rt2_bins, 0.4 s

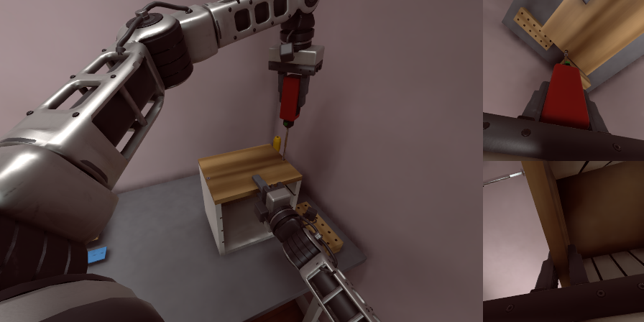R 463 288 993, 49 87 0, 0 0 -100, 15. L 595 282 1187, 16 0 -99, -4 100 -1, 42. Base. Head 39 35. Camera 107 55 1360, 64 51 -57, 63 -78 0

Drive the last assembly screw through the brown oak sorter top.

0 128 128 128 128 128 128 255 128 128 124 128 128 128 182 128 128 128 128 128
